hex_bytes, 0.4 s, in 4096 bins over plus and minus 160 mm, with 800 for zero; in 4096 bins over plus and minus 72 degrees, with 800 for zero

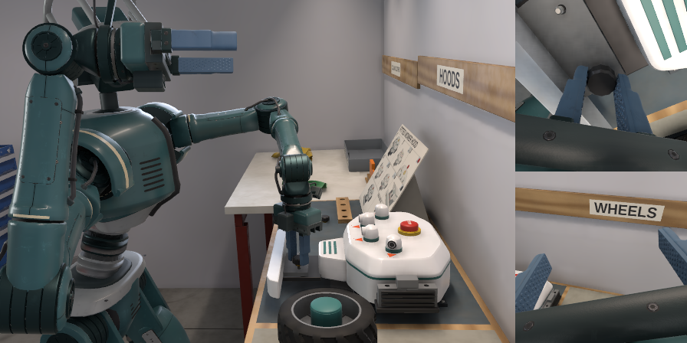R -41 6 642, 99 7 9, 10 -25 -96, 110. L 62 467 1042, -2 100 0, 63 1 -77, 28. Base. Camera 550, -2 24 97, 100 7 0

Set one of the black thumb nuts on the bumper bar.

8008008008008008000007FC8048437FA7FBAA5FF0800800800
